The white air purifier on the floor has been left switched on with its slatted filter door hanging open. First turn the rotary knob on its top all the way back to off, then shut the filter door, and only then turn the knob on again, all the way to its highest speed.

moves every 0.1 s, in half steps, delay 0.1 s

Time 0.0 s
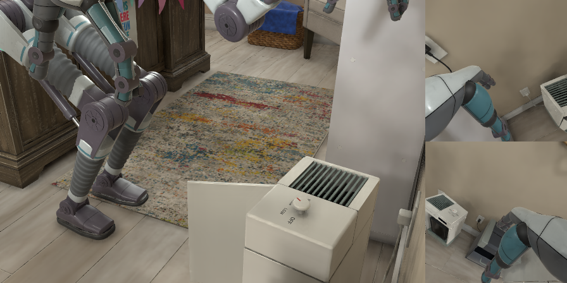C528 R460547380501600500589499454119t521486652i530630654m506630655e335522435 L581552501500600500411500545119t521514652i530370654m506370654e521575586

hold
R502506502500502500500t500503501i500497501m500496500
R505518507500504500500t500507501i500493501m500493500
R509540517500508500500t500510501i500490501m500490500
R515562526500512500500t500511500i500490500m500489500
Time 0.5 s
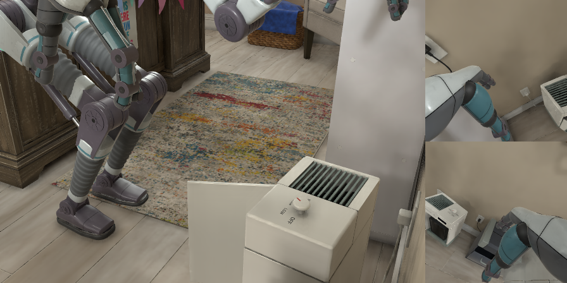C528 R461548381501600500588499453116t521490653i530626655m506627654e335523435 L581552501500600500411500545119t521514652i530370654m506370654e521575586

R522580532500516500500t500510500i500490500m500489500
R528592537500520500500t500510500i500490500m500489500
R534596540500522498500t500511500i500490500m500489500
R540592541498522498500t500511500i500490500m500489500
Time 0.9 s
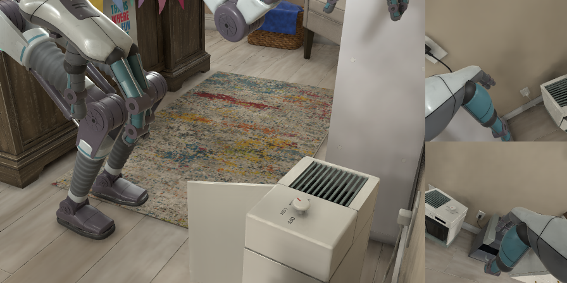C528 R466566388500600501581500442086t521505653i530610655m506611654e335525436 L581552501500600500411500545119t521514652i530370654m506370654e521575586

R550582539498522498500t500511500i500489500m500489500
R560572537500524500500t500501500i500500499m500499500e546484463
R561558533500524500500t500508500i500495500m500497500e556468453
R554542524500520498500t500499500i500498500m500498500e554484463
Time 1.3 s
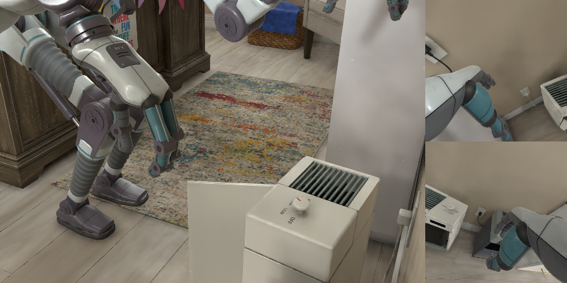C528 R477583395500600501571500429068t521514653i530602654m506602655e341525432 L581552501500600500411500545119t521514652i530370654m506370654e521575586

R546528518500518498500t500503500i500495500m500495500e548528485
R544524516500518498500t500504500i500497500m500498500e550578507
R548522517498518500500t500499500i500499500
R561522519498520500500t500502500i500499500m500499500
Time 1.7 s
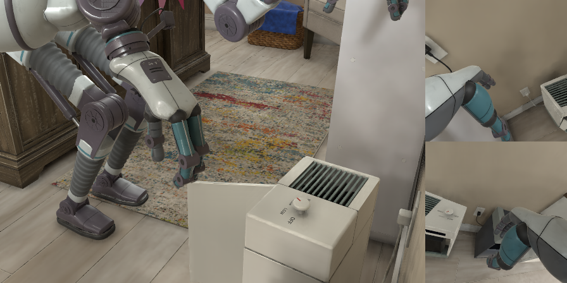C528 R486589399501600500560500420059t522518653i530597655m506598655e352529427 L581552501500600500411500545119t521514652i530370654m506370654e521575586

R573518521500522500500t500507499i500495499m500496499
R584518525500524500500t500501500i500499500m500499500
R594514525498528500500i500501500
R605512525498530500500t500497500
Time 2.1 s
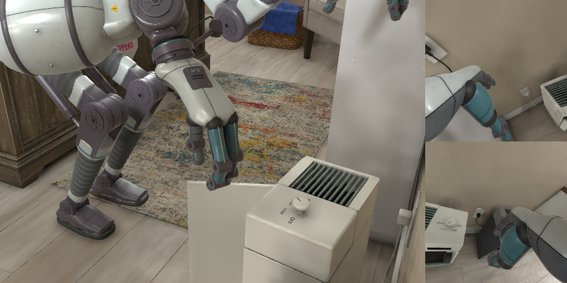C528 R502593404501600501546500411054t521521653i530595654m506596654e370549431 L581552501500600500411500545119t521514652i530370654m506370654e521575586

R609512526498530500500t500499500
R605518527498530500500
R601528529498532500500e636546539
R591540529498532500500
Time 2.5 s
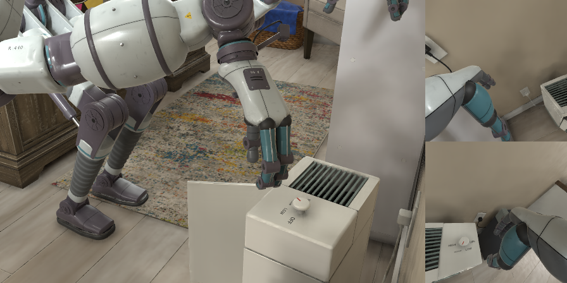C528 R523596409500600500526500403057t521519653i530597654m506597655e399565438 L581552501500600500411500545119t521514652i530370654m506370654e521575586

R578550526498528500500
R557550522498522500500
R535536514498514500500
R516522507498508500500
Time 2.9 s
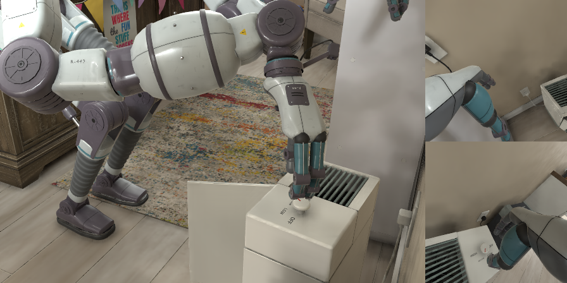C528 R538605414500600500508500400057t521519653i530597654m506597655e421572446 L581552501500600500411500545119t521514652i530370654m506370654e521575586

R505510503
R500506500500502500500
hold
R500502500
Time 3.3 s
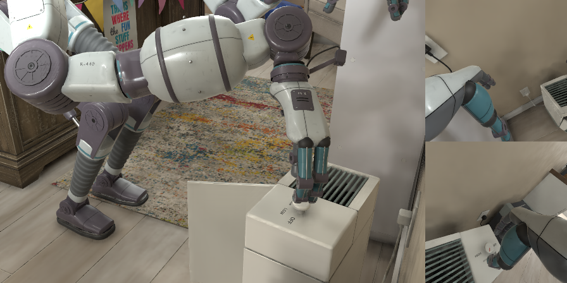C528 R540606414500600500505500400057t521519653i530597654m506597655e424573448 L581552501500600500411500545119t521514652i530370654m506370654e521575586

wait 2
R502510500t500504500i500497500m500496500
R504520497t500505500i500495500m500495500
R504530499t500505500m500495500
R506532497t500504500i500495500m500495500
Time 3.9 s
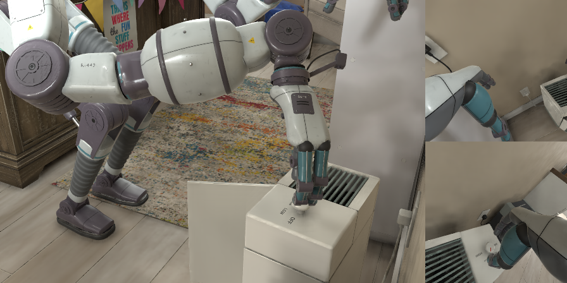C528 R540609414500600500505500400052t521522653i530594654m506594655e424573449 L581552501500600500411500545119t521514652i530370654m506370654e521575586

R504534499t500504500i500495500m500495500
R502530498m500495500e496502503
R500526500t500504500i500496500m500495500
R500518498t500504500i500496500m500495500
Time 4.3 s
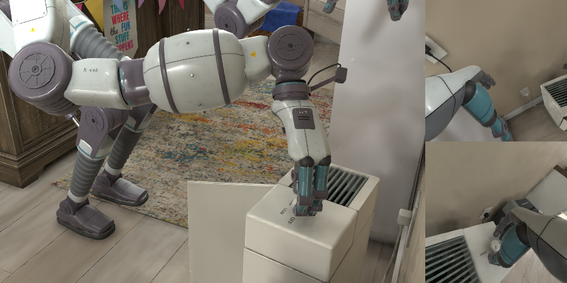C528 R541615414500600500505500400041t522526653i530588654m506587654e424575451 L581552501500600500411500545119t521514652i530370654m506370654e521575586

R500512500t500504500i500496500m500495500
R500506500t500504500i500496500m500495500
Rt500505500i500496500m500495500
Rt500505500i500496500m500495500
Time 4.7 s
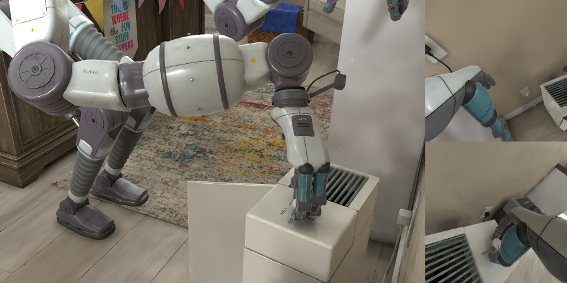C528 R541618414500600500505500400033t521530653i530584654m506581655e424575451 L581552501500600500411500545119t521514652i530370654m506370654e521575586

Rt500505500i500495500m500499500
Rt500506500i500495500
R498504500500498500500t500506500i500501500
R498504500500486500500t500502499i500498499m500498499
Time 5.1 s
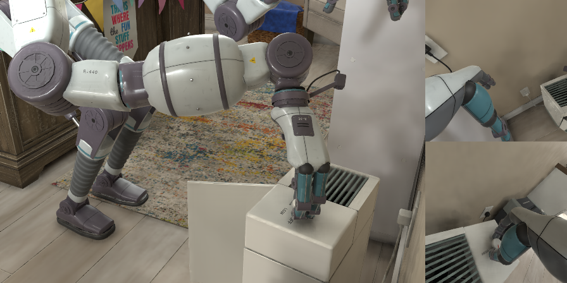C528 R541618414500600500505500400026t521533654i530580655m506579655e424575451 L581552501500600500411500545119t521514652i530370654m506370654e521575586

R498502500500470500500t500506498i500495499m500496499
R498502498500446500500t500511497i500490498m500494498
R498502500500426500500t500514496i500490497e427464449
R498502500500414500500
